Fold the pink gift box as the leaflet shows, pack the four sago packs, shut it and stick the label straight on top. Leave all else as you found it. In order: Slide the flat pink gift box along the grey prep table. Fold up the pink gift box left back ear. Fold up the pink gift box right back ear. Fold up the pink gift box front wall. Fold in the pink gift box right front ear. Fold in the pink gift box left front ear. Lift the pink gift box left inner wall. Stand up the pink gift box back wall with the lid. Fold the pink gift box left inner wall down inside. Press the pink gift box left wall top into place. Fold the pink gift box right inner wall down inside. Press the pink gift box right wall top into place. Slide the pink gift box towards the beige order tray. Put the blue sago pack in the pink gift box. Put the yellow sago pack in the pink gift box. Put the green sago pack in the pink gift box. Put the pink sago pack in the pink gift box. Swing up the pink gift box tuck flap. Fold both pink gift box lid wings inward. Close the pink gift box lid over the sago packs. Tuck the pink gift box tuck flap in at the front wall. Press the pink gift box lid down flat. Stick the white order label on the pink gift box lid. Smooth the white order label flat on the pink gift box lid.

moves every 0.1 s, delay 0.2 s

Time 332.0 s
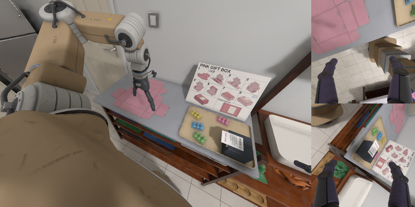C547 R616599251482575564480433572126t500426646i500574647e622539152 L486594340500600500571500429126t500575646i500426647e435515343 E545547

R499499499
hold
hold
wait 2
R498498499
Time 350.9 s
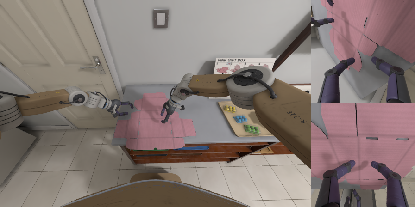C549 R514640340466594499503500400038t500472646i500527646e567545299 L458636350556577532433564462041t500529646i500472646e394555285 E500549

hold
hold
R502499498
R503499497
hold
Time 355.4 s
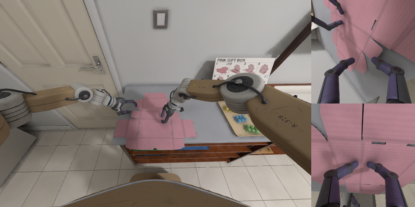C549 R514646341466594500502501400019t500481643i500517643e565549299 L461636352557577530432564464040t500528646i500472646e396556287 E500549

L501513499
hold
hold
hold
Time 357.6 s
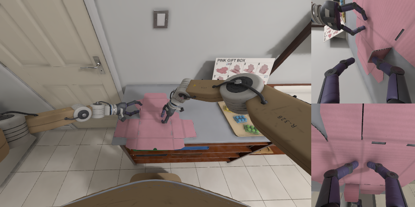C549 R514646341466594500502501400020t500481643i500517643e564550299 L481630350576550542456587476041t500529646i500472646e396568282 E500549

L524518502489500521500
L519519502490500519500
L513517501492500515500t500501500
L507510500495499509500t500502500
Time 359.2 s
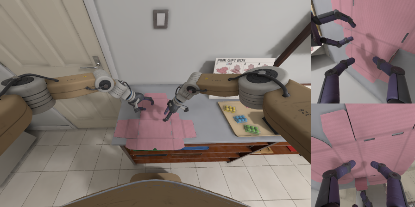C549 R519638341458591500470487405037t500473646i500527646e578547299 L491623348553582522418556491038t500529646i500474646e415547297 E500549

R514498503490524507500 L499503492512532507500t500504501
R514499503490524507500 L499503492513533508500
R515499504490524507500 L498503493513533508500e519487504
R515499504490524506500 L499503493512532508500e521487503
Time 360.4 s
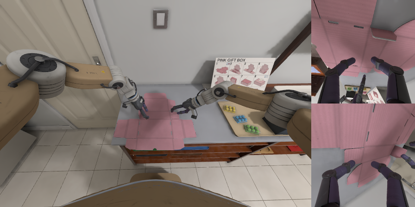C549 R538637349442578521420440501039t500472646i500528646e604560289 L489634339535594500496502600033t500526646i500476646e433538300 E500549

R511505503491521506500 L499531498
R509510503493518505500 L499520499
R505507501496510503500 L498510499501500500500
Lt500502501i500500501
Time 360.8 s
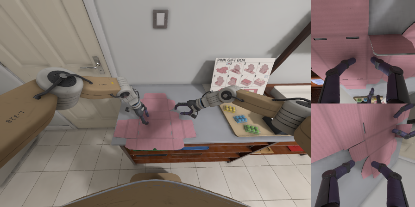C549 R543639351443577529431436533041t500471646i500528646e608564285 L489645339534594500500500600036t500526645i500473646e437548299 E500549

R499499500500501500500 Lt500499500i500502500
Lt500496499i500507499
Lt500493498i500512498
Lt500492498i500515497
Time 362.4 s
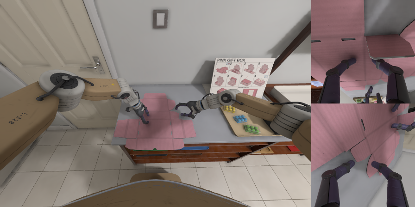C549 R543640351443577530433436536041t500471646i500528646e608565284 L489645340534594502500497600040t500531648i500474646e437547299 E500549

Lt500500499i500489502
L498506494499499500500t500496499
L496511490497499500500t500495499
L496512490t500495499e503515497
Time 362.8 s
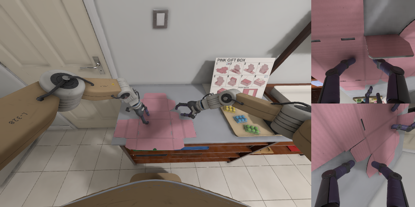C549 R543640351443576530433436536041t500471646i500528646e608565284 L489645340535594502500498600042t500532647i500474646e437548299 E500549

Lt500493499
Lt500492499i500488503
Lt500491499
Lt500490499i500487504
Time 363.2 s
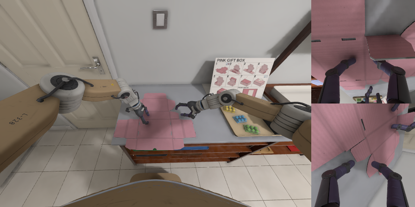C549 R543640352443576530433436536041t500471646i500528646e607565285 L489646341535594502500498600042t500533647i500474645e436549299 E500549

R499502499 Lt500489498
R498506499 Lt500488498
R491505498 Lt500490498
R484501498 Lt500493499i500485504
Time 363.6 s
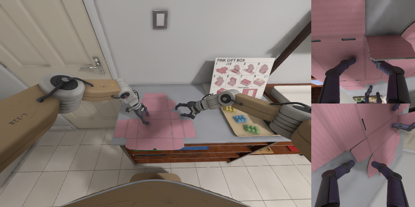C549 R543642352443576530433436536041t500471646i500528646e606566285 L489646340535594501500499600034t500526646i500476645e436549299 E500549

R487495498503500504500t500498501 Lt500496500i500484505
R493489497506499511500 Lt500498500i500483505
R496485495509499518500 Li500483505
R497481495511500523500t500505500 Lt500500501i500482505
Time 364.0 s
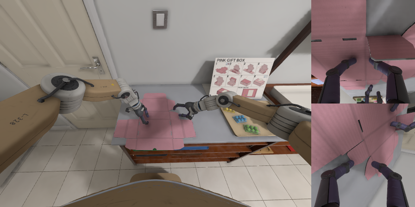C549 R540640351436569534439428532047t500465647i500529646e608568283 L488646340535594500500500600030t500522645i500476645e436549299 E500549

R493479495512500525500t500508499 Lt500501501
R489480495513499524500t500510499 Lt500502501i500481505
R480482495509499518500t500511499 Lt500504501
R472486498 Lt500505501i500480504
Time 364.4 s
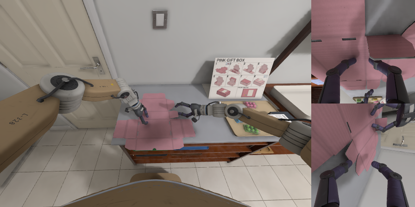C549 R539632351420542543463409519041t500471646i500529646e614575273 L487646340535594500499500600029t500522645i500476646e435550300 E500549

R468491500499500499500t500499501 Lt500506501
R466498501496500492500t500495502 Lt500507502i500479505
R467506501492501486500t500493502 Lt500507502i500478505
R469511502490501481500t500489502 Lt500508502
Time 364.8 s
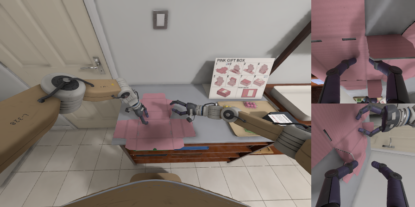C549 R525629351421544542461410521033t500479645i500529646e610577276 L488646340535594500500500600030t500523645i500476646e437550300 E500549

R471513503489500479500t500493501 Lt500509502i500477504
R473517503489500479500t500495501 Lt500510502i500476504
R478519502490500480500t500496501 Lt500510503i500475505
R484519502491500483500 Lt500510503
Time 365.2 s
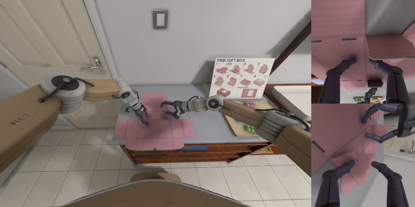C549 R513637352438571533437430534042t500470647i500529646e595571288 L488646340535594500500500600032t500524645i500476646e437549299 E500549

R491512501495500489500t500499500 Lt500510503i500474505
Lt500510502i500474504
R498504498t500494501 Li500473504
hold
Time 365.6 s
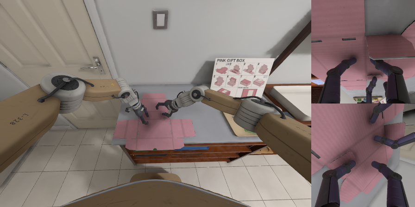C549 R511641353448581528428441537038t500474645i500529646e582567294 L488646340535594500500500600033t500526646i500476646e437549300 E500549

R498502498t500492502 Lt500509502i500472503
R499484496e508492503 Li500471503
R500462493t500490503i500501501
R504454484501500502500 Li500471503
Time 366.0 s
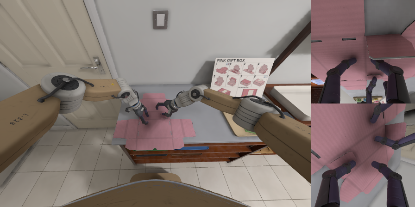C549 R511638352449581528428442537043t500469646i500529646e583565294 L488645340535594500500500600035t500527646i500475646e437549300 E500549

R506461472501500504500t500499499i500502500
R508478459502500506500t500503499 Li500471503
R509495450503499507500t500502499i500503500
R509502446503499507500e540517472
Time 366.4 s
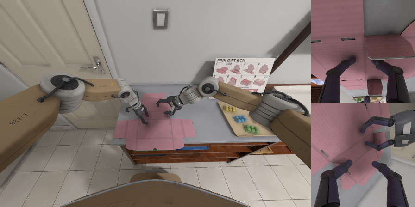C549 R514623338445577531431437536047t500467646i500530647e598563291 L488645340535594500500500600036t500527646i500475646e437549299 E500549

R510503445503499507500t500498500i500504500e538515469 Li500470503
R509503445503499508500e535516465 Li500470502
R509504443503499508500t500497500i500503500
R509505444503499508500i500502500 Li500469502
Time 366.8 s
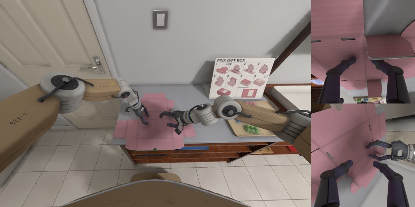C549 R518625314437570534438429532052t500465646i500534647e614570278 L488645340535594500500500600036t500527646i500474646e437549300 E500549

R509507445503499508500t500498500i500502500
R507517450504499508500i500502500
R505528459504499508500t500499500
R504523474504500506500 Lt500508501
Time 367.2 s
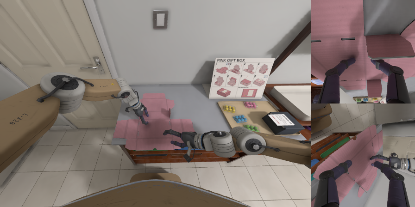C549 R520629295430562535444422529056t500463646i500536647e625578258 L488645341535594501499500600038t500528646i500473646e437549300 E500549

R502509490
hold
Lt500506501
hold
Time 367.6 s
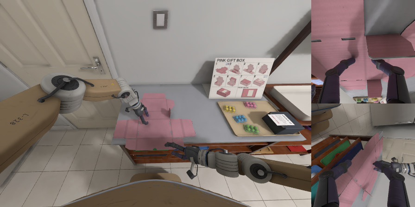C549 R521635288427558537449418526057t500463646i500537647e626581249 L488645341535594500500500600040t500529646i500473646e437549300 E500549

R500499499 Lt500505502
Li500472503
R501500500 Lt500504502
Lt500504501
Li500473503
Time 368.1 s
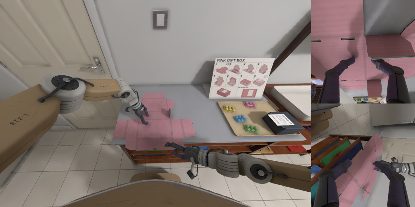C549 R522635288427557537449418526057t500463646i500537647e627581248 L488645341535594501500500600040t500528646i500472646e437549300 E500549

R499499499 Lt500503501
hold
R499503499500500501500 Li500474503
R499512500501500502500 Lt500502501
R498519500502500503500
R498522500502500504500
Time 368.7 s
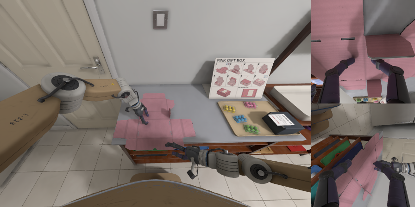C549 R522638288426556538450417525057t500463646i500537647e626582247 L488645341535594500500500600040t500528646i500472646e437549300 E500549

R497516506502501503500 Li500475503
R494502521501505501500 Lt500501500
R492488529499506499500e491502518
R494475520498504496500e498493521
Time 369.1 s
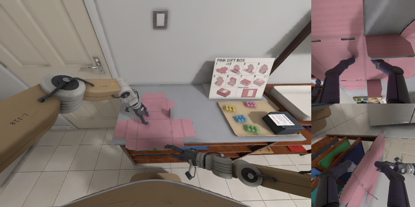C549 R520644293425552541454415525057t500463646i500537647e622587247 L488645341535594501500500600040t500528646i500472646e437549300 E500549

R496468515498502495500 Li500476503
R496469517497500494500 Lt500500501
R496473522496500494500t500504500
R496480529497500493500t500505499
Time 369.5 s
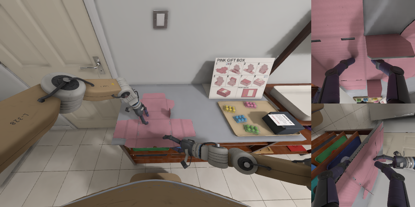C549 R519634301430558542450419530061t500459646i500537647e622582256 L488645341535594500500500600040t500528646i500472646e437549300 E500549

R497488532497500493500t500507499
R497495533497500494500t500508499 Li500477503
R497501531497500494500t500508499 Lt500499500i500477504
R498505526498500495500t500509499 Li500478504
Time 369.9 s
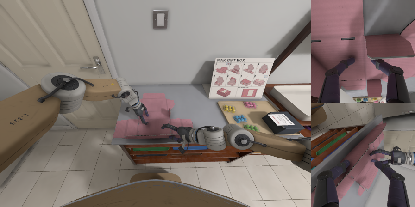C549 R518629313436567538443425535061t500459646i500537647e617577270 L488645341535594501499500600039t500528646i500472646e437549300 E500549

R499506518499499496500
R499503509t500503500
R501498496501500500500t500501501
R502491476504501504500t500499501 Lt500498500i500478504
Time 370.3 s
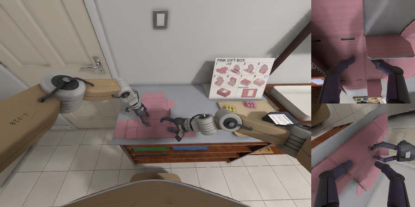C549 R517631320439571535439430537053t500467645i500537647e612576276 L488645341535594500499500600039t500528646i500472647e437549300 E500549

R506492460505500507500t500498501e526506469
R513502459505500507500t500496501e528506461
R523512469503502504500t500496501 Li500479503
R537515487500503499500t500497500
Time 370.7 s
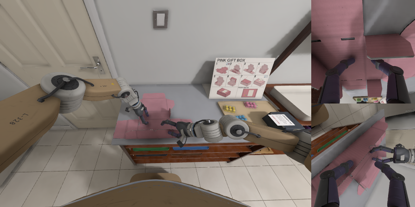C549 R519629309435565539444424534054t500466646i500537647e621578264 L488645340535594500499500600039t500528646i500472647e437549299 E500549

R539512504498503496500 Lt500497499i500479503
R523502517497499495500
R505494524497496495500 Li500480503
R493491527496494494500
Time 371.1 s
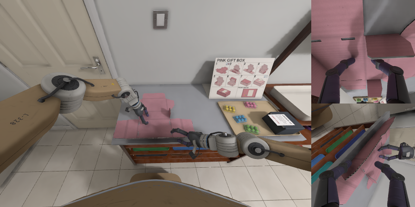C549 R534635306438567541444426536057t500463646i500537647e628573258 L488645341535594500500500600038t500528646i500473647e437549300 E500549

R485491525496492494500
R478492519497491494500
R473494513497492493500
R470496506497492493500 Li500480504
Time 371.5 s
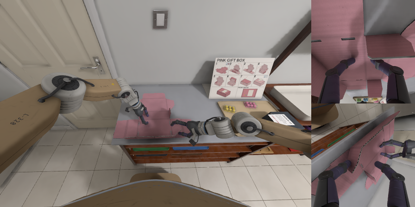C549 R529632318440574529433433533059t500461646i500537647e619570272 L488645340535594500500501600037t500527646i500473646e437549299 E500549

R469498499498492493500t500502500
R471501492498492493500 Lt500499501
R473504487498492494500t500503500
R477507481498492494500e473497515
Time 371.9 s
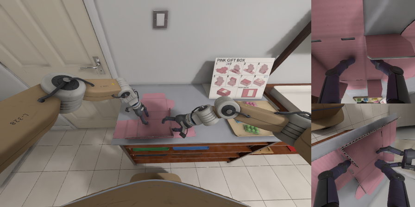C549 R516632318445581519423441526059t500462646i500537647e605569284 L488645340535594500500501600037t500527646i500473646e437549299 E500549

R484506481499494494500 Li500481504
R492502490500497497500
R497500496 Lt500501500
hold
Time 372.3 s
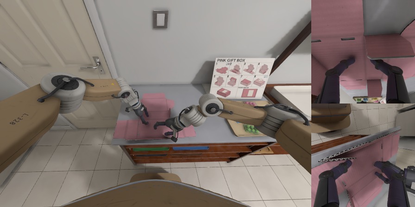C549 R510634312449585513417448520057t500464646i500537647e597569289 L488645340535594500500500600037t500526646i500472647e437549299 E500549

hold
R501480501503493498500t500499500 L498491489
R501463504506486496500 L496470485500498501500i500481503
R501467505509480495500t500498500 L496453487500496499500i500499500
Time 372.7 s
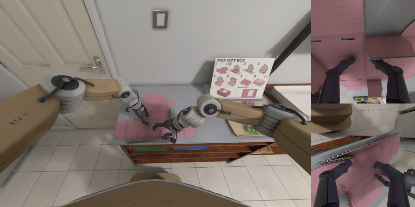C549 R509634311449585512417448518056t500464646i500537647e597567290 L488645339534594499500501600040t500527646i500471648e435548300 E500549

R502478505510475495500t500498500i500501500 L494451485498492498500t500498499i500490497
R503492505510473495500 L493466483493483495500t500491498i500502498
R503501506511472496500i500502500 L492480482489474493500t500502500i500498497
R503506506511473497500t500499500 L491490482487471492500i500506498
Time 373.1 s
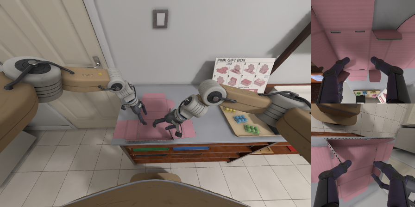C549 R511622314452587509413454483058t500462646i500537647e595557294 L486628333536593501489503599055t500526646i500454649e421537299 E500549

R503505506511473496500t500498500i500502500 L491493482487471491500i500509499e466511490
R504505505511473496500 L491494481487470491500i500511499e467509488
R504505505511473496500 L491495481488471491500t500502500i500512500e469512487
R503506506511472496500i500501500 L491495481488470491500t500495499i500507499
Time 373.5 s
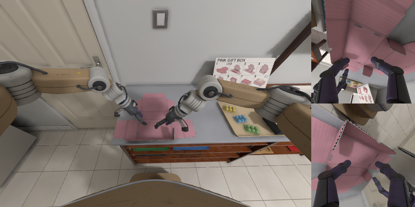C549 R512625317455589503429466438062t500460646i500539647e593555295 L482623325548588503446527580049t500528646i500463647e406540295 E500549

R503506505511473496500t500499500i500502500 L492495482487470491500t500501500i500504500
R504505505511474496500 L492494482487471492500
R504506505511473496500t500498500 L492495481487471492500t500504500
R504506506511473496500 L493495482488471491500
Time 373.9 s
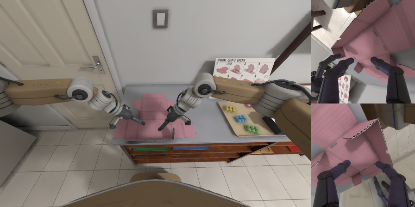C549 R514627319459591500456480412064t500460646i500540647e589551297 L479621318555583511424545546041t500527646i500470646e392546287 E500549

R503509505510474496500t500499500 L493495482488470491500t500502500i500499500
R501521503508480497500 L493495482488470492500e484505485
R500532502506487498500 L493496481488471492500t500503500i500497500e486504486
R500531500 L490504478490472490500e482514477
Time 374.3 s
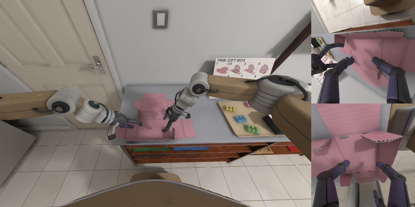C549 R515632322465594499494496400066t500458646i500541647e584550298 L476619311558579522420559499044t500531646i500470647e384550280 E500549

R500525499501499500500 L487514476494475489500t500506500i500494500e478524466
R500518499 L485526474499481488500e475531453
R501512499 L484532476504487490500e480532449
R501510498 L487522485505493495500e489519467
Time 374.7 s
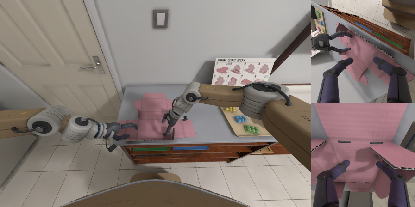C549 R514645323466594499503499400066t500458646i500541646e580556297 L471623302559573535438568462053t500535646i500466647e374559265 E500549

hold
L500501501
Ri500499502
Rt500498501
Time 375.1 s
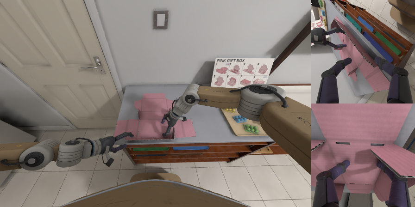C549 R515645324465594499502500400066t500459645i500542645e580556298 L466631298559568544446574460057t500537646i500463646e372564258 E500549

hold
Rt500497501
Ri500497503 L502499499
hold
Rt500497501
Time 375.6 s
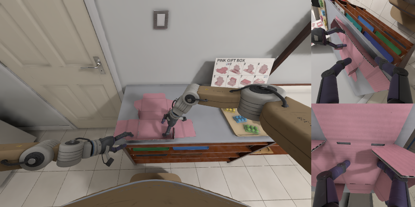C549 R515645324465594499502500400066t500459646i500542646e580556298 L466631298560567544446574460057t500537646i500463646e372564258 E500549

hold
Rt500497501
L502504507
Rt500496501i500497502 L504513519500501500500
L505511526499503501500
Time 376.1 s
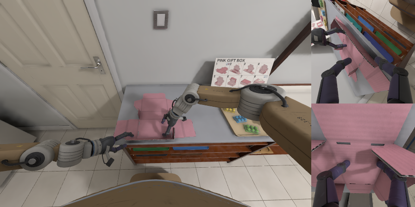C549 R515645324466594499503499400066t500459646i500542646e580556298 L467632298560567544446574460057t500537646i500463646e372564258 E500549

Rt500496501 L504498526498504503500
L506489524497505505500
L511488522497507505500
L517489519497508506500
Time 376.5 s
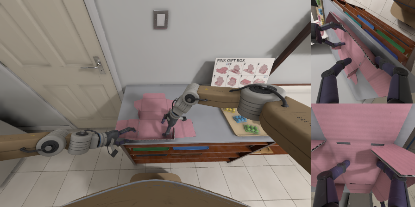C549 R515645324466594499502499400066t500459646i500542647e580556298 L468634309560569540442572461058t500538646i500463646e377563267 E500549

L522491515496508506500t500497500
L525493510497507506500
Rt500495501 L527496505498507506500
L528499500497507506500t500496500e531492527
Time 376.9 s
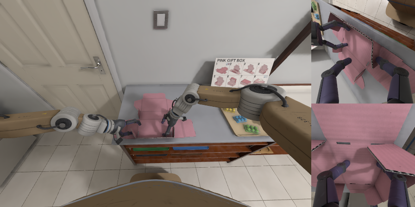C549 R515645324466594499502499400066t500459646i500542647e580556298 L476631316558576529433565465060t500539646i500463646e387559280 E500549

Ri500497502 L526502494497507506500
L524505489498507506500
L522508485498507506500
L515506487499506504500
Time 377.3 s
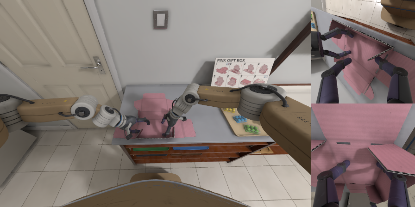C549 R514645324465594499502500400066t500459646i500541647e580556298 L489632314553582519423557472056t500536646i500463646e400557290 E500549

L507502493
Rt500494500
Lt500501500
hold
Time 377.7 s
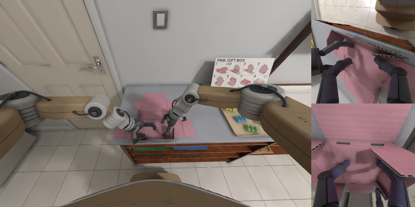C549 R514645324465594499502499400066t500459646i500541647e580556298 L492634311551584515419554475056t500535646i500463646e405558292 E500549

hold
Lt500502500
L499500499
Ri500498501
Lt500502500
hold
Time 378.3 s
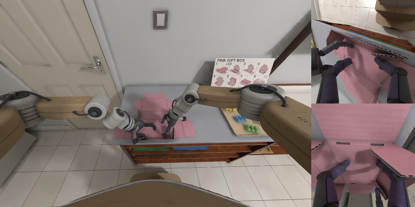C549 R514645324465594498503499400066t500458646i500541647e580556298 L492634311551584515419554475057t500537646i500463646e404558292 E500549

hold
L496478505500499499500
L489460510501498497500t500500501i500501500
L474468511501496496500t500495500i500507500
L459485511501494496500t500490499i500514498
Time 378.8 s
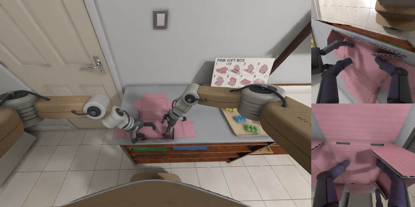C549 R514645324465594499503499400066t500458646i500541646e580556298 L490625313553583517421555474058t500538646i500463646e401553292 E500549

L450496511502493496500t500483496i500524494e457495471
L449502511502492496500t500482495i500524493e460496468
Rt500495501 L449504511501492497500t500504501i500493502
L450506510501493497500t500509503i500486505
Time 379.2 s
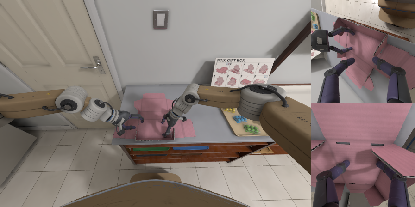C549 R514645324465594499503499400066t500458646i500541646e580556298 L472622318555580524426560469028t500525644i500480643e383550280 E500549

L451513510501493497500t500510503
Ri500498502 L454520510501494498500t500501501i500495501
L458527510501496499500
L465530508501497500500
